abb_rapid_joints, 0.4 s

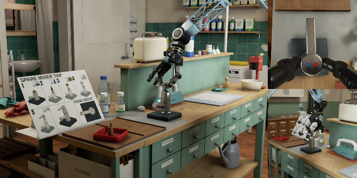R joints 8 37 25 100 16 39 0, 734 247 195, 3 43 -90, 100 0 3, 33, tips 0 -30 175, 30 95 176, 0 26 177, -30 95 176. Torso joints 570. Camera -391 1740 482, 66 -73 -17, -74 -67 0
MoveAbsJ [7.7,37.0,25.2,100.1,15.7,39.3,0.1], vmax, fine, tool0;
g_MoveTo 32.6;
Set_thumb [0.0,-30.1,175.1];
Set_index [30.3,95.1,175.9];
Set_middle [0.0,25.8,177.3];
Set_ring [-30.3,94.7,176.0];
Set_torso [570.3];

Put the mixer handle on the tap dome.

MoveAbsJ [7.8,37.8,25.2,100.4,15.7,38.4,-0.4], vmax, fine, tool0;
g_MoveTo 18.1;
Set_thumb [0.0,-4.6,165.5];
Set_index [30.3,95.4,175.8];
Set_middle [0.0,-13.2,159.4];
Set_ring [-30.3,94.8,176.0];
